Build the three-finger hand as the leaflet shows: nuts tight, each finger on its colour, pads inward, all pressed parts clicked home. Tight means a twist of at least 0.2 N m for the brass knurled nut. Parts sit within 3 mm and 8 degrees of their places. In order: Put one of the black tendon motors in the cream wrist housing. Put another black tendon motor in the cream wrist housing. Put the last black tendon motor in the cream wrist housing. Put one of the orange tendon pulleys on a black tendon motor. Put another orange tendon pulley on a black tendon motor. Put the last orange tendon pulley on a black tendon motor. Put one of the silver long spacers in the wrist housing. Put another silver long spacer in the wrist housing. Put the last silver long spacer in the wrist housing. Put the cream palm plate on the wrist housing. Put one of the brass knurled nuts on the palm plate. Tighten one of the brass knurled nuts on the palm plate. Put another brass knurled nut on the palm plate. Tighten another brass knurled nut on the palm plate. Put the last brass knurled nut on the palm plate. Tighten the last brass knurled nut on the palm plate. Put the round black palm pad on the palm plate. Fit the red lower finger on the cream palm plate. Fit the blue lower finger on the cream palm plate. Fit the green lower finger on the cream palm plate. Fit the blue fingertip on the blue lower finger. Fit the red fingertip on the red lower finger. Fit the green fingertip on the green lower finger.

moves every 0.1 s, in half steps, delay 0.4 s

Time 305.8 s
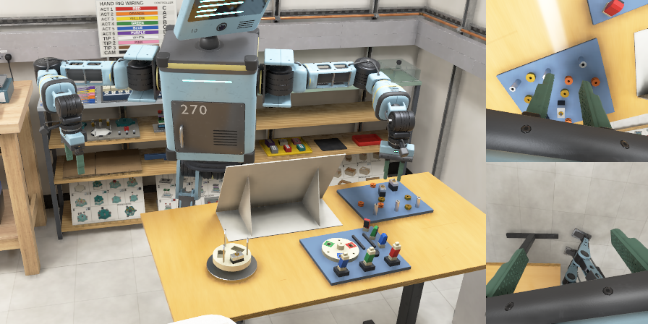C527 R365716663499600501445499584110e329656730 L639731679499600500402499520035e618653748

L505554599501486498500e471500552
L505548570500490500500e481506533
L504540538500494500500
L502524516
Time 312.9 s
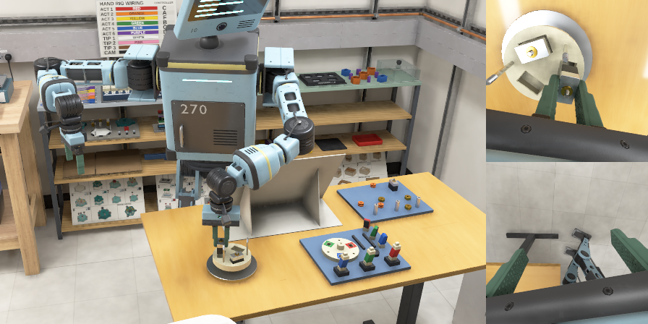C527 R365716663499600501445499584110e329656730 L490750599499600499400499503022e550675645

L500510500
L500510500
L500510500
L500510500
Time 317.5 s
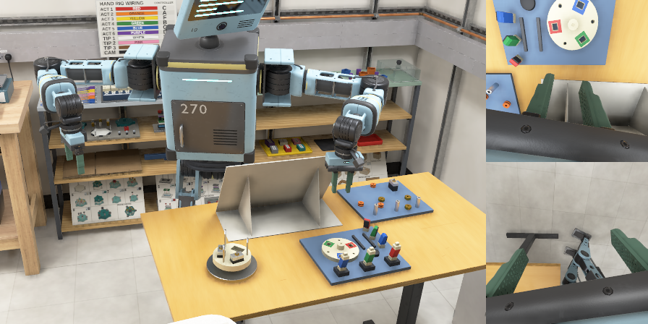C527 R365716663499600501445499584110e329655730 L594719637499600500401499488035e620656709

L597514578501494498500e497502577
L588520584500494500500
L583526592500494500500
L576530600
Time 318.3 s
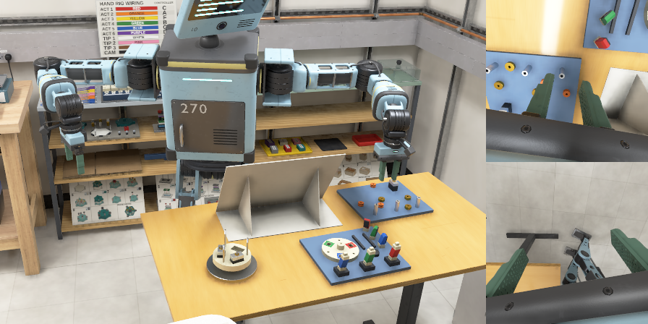C527 R365717663499600501445499584110e329655730 L634725667499600500402499481035e620653744

L534546613500496500500e472500561
L534546613500496500500e471502555
L533544607500496500500e474506547
L528548600500496500500e478512538
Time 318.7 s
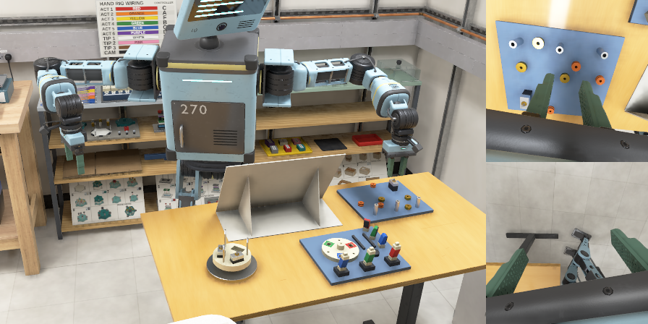C527 R365716663499600501445499584110e329655730 L646733691499600500403499478035e614653759

L521544571500496500500e485516523
L513536539
L505522515
hold
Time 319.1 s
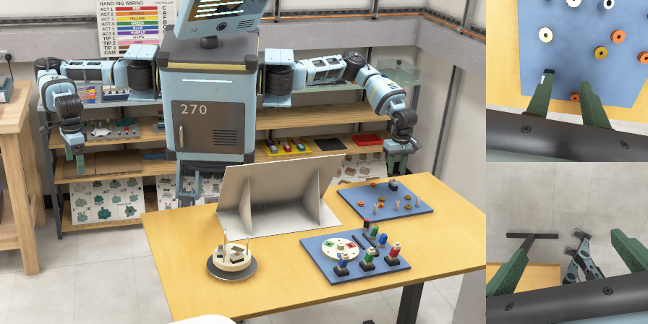C527 R365716663499600501445499584110e329656730 L653744717499600500403499474035e609655770

hold
hold
L501512498
L503526499501500498500
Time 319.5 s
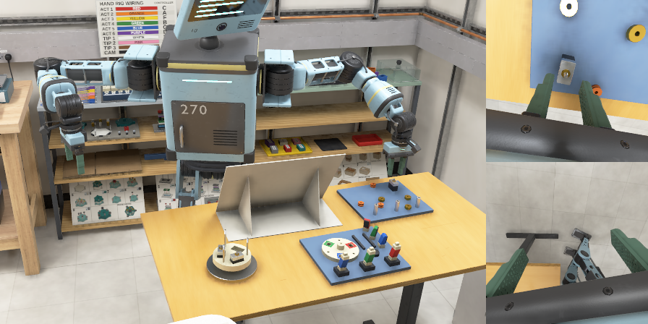C527 R365716663499600501445499584110e329656730 L655749723499600500404499474035e608657771

L503536499
L501540498
L499538497
L500530500e504520493
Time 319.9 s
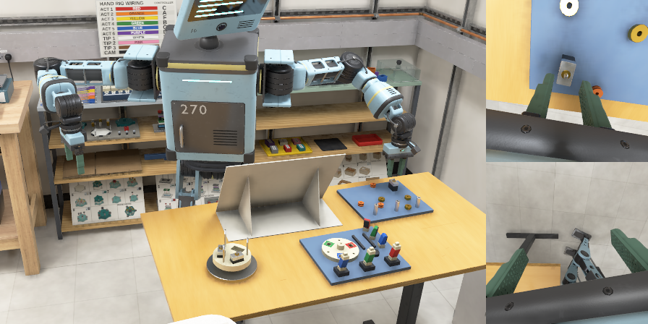C527 R365716663499600501445499584110e329656730 L655753723500600500404500473035e609658770

L500516500
hold
L499502502
hold
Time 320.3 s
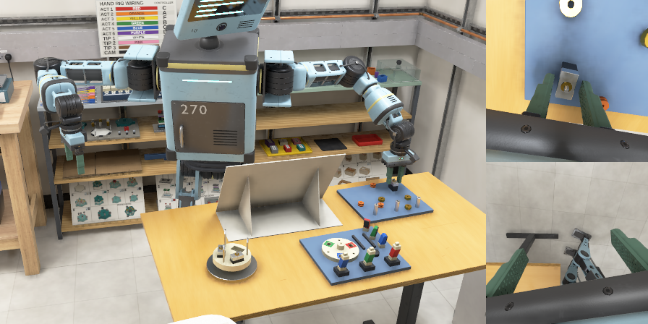C527 R365716663499600501445499584110e329656730 L655760722500600500404500473035e610661767

L500500500500502500478
hold
L500500500500500500500
L500500500
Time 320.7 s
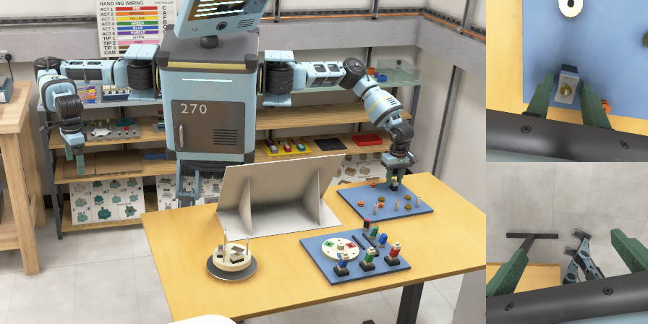C527 R365717663499600501445499584110e329655730 L655761723500600500404500474033e610662767

L500496500
L501480498
L497460493500502500500
L489440469500510500500
L483428441500520500500e503474495
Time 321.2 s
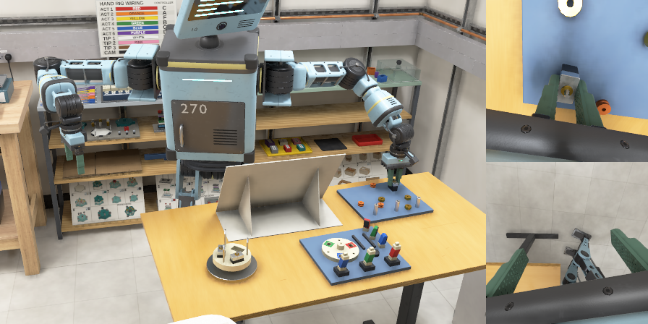C527 R365716663499600501445499584110e329655730 L655760722500600500403500474022e610662767

L475434417500528500500e511482479
L471446405500532500500e518488464
L468452398500534500500e524492456
L470452399500534500500e524496451
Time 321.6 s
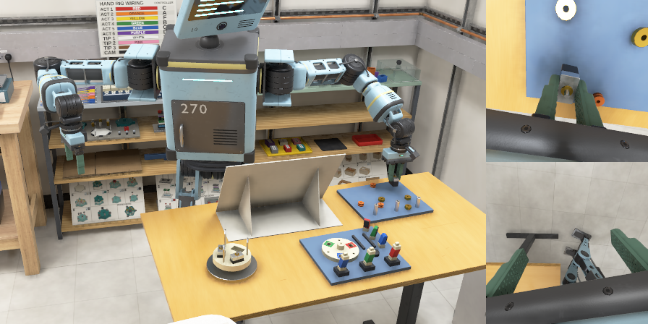C527 R365716663499600501445499584110e329655730 L654751718500600500402500479022e610656768

L469452401500534500500e524498449
L465456401502534501500e523502443
L460456400499536502500e522502438
L455460404499536502500e519502438
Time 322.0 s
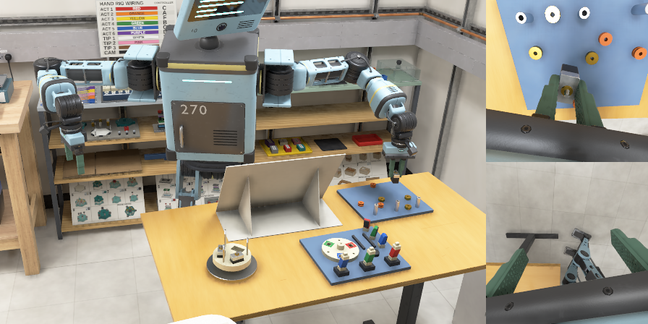C527 R365716663499600501445499584110e329655730 L647737695501600500400501506022e614654759

L446464410500536500500e516506439
L440466413500538500500
L430472416500538500500
L423476421500538500500
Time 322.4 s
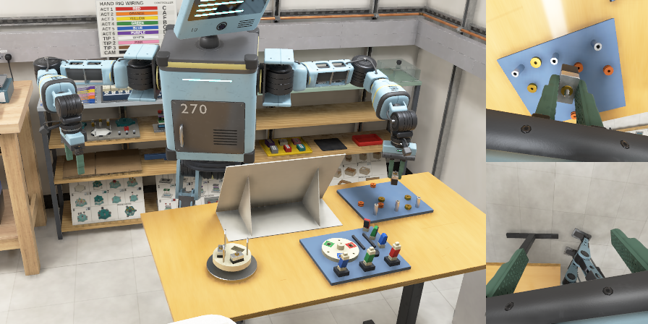C527 R365717663499600501445499584110e329656730 L640729676500600500404500529022e619654746

L418480428500538500500
L413484432499538502500
L410488437499538502500
L405492441500538500500
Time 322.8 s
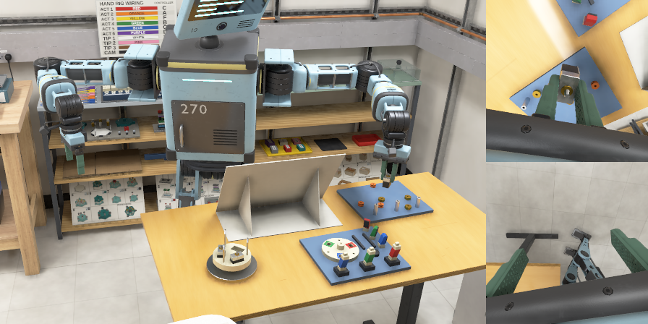C527 R365716663499600501445499584110e329655730 L623722655500600500419500558022e622655732

L402496446500538500500
L399498451500536500500
L396500454500536500500
L396502454499536502500e476502415
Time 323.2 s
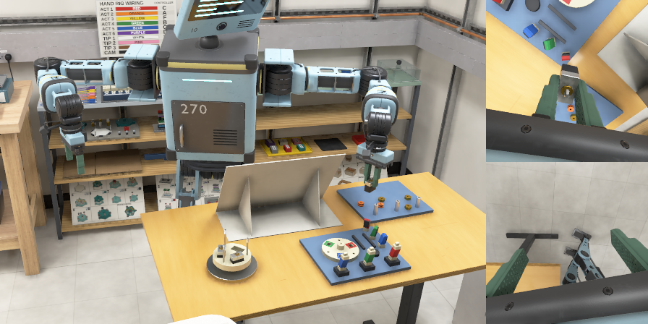C527 R365716663499600501445499584110e329655730 L606719643500600500436500577022e621656717

L396506454501536503500e472500415
L395508456500536500500e466502413
L396512458500538500500
L395512460499536502500
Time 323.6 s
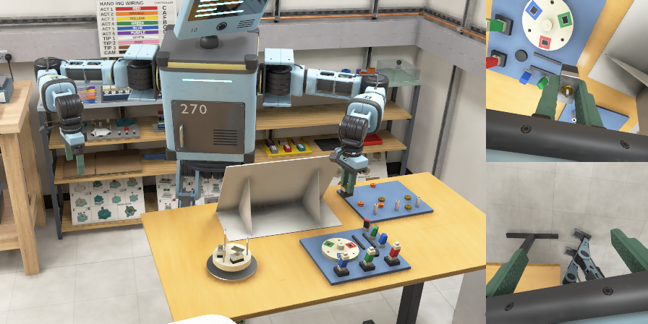C527 R365716663499600501445499584110e329655730 L584719633500600500459500591022e618657699

L394518462499536502500
L395520463500536500500
L397524464500536500500
L396528466499536502500e430512428
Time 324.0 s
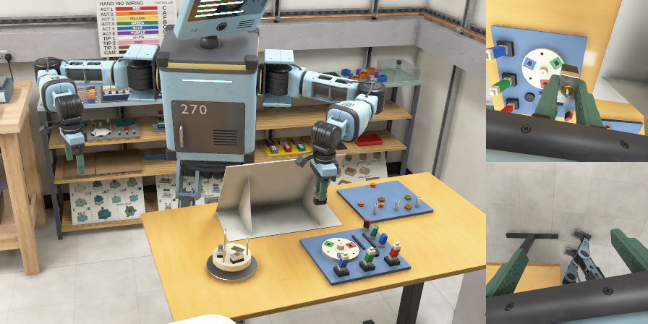C527 R365716663499600501445499584110e329656730 L561721623500600501486499599022e609658681

L394534469499536502500e424512434
L394536472499534502500
L396538473499534502500
L398542474500534500500
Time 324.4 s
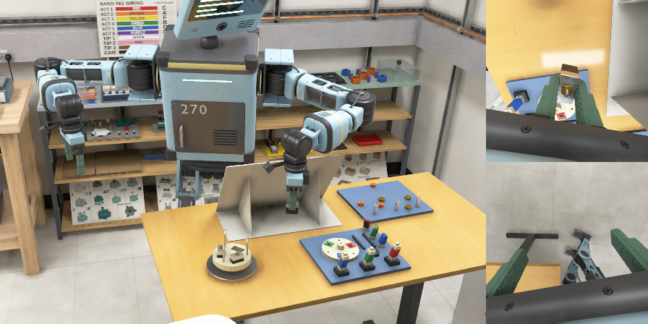C527 R365716663499600501445499584110e329656730 L536727615499600501517499599022e595661664

L409552474498530499500
L425564480497524501500
L455562488499516502500
L483550494
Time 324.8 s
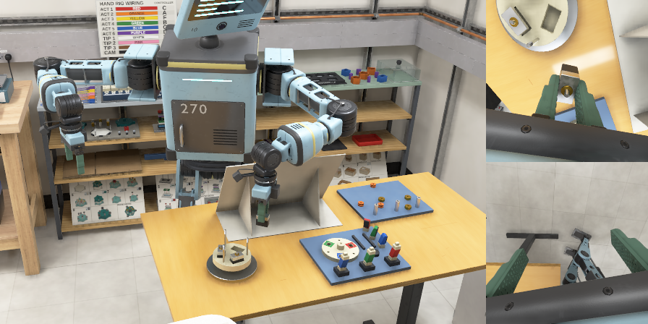C527 R365717663499600501445499584110e329655730 L513736609499600501542499591022e576666651

L498528499
hold
hold
hold
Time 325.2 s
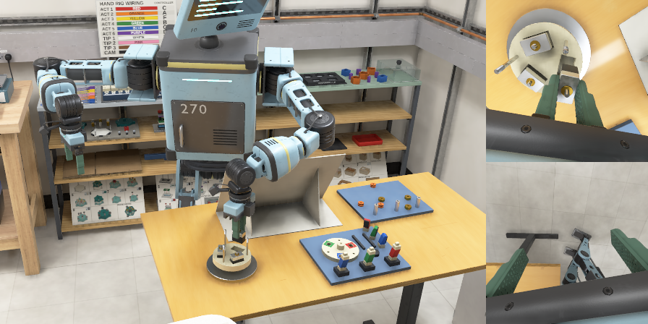C527 R365717663499600501445499584110e329655730 L502747606499600501553499585022e565673648

L500500500
L500504500501500498500
L501508503
L501510503
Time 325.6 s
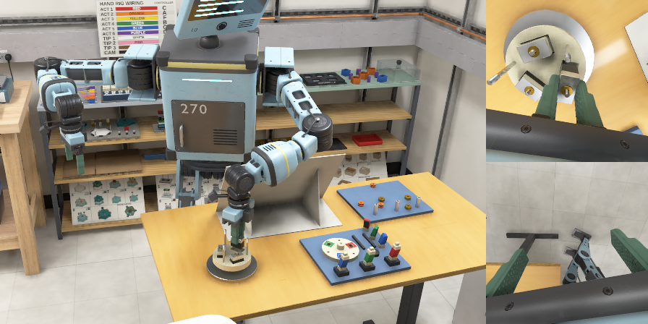C527 R365716663499600501445499584110e329655730 L502749606499600501553500585022e565674648

L500510500498500499500
L500510500
L500510500
L500510500
L500510500
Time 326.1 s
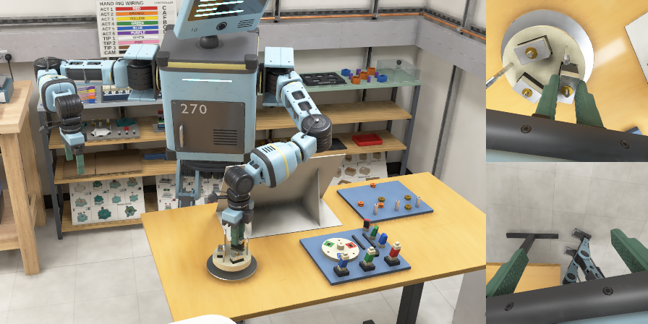C527 R365716663499600501445499584110e329655730 L502751606500600501553499585022e564675648

L500510500
L500510500
L500510500
L500510500
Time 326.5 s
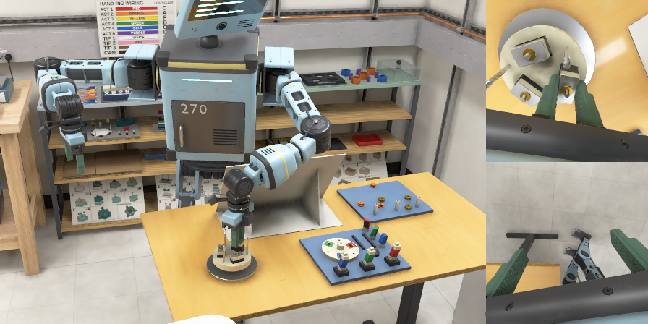C527 R365716663499600501445499584110e329655730 L502753606500600501553499585022e563676648

L500510500
L500510500
L500512500
L500500500
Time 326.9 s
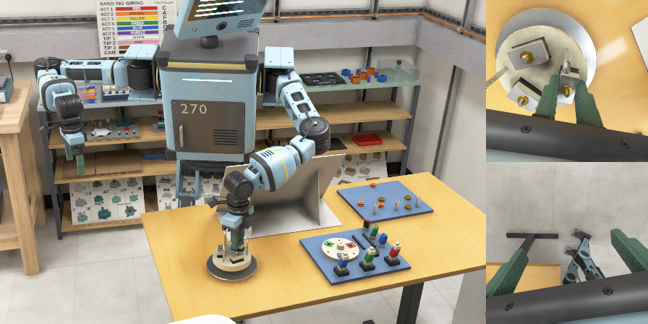C527 R365716663499600501445499584110e329655730 L502756606500600501553500585022e563677648

hold
hold
hold
hold
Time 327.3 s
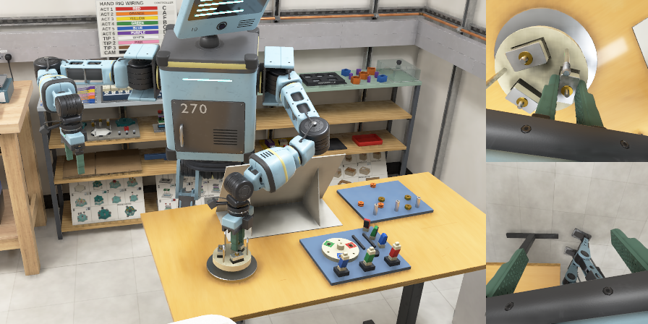C527 R365717664499600501445499584110e329655730 L502756606500600500553500585022e563677648

hold
L500500500500500500515
L500500500500500500509
hold
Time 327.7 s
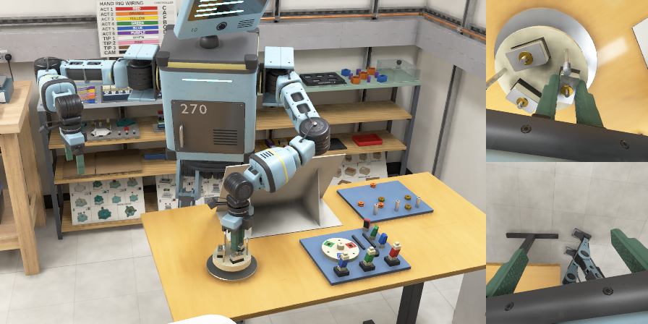C527 R365716663499600501445499584110e329655730 L502756606500600500553500585022e563677648

hold
hold
hold
L500480500
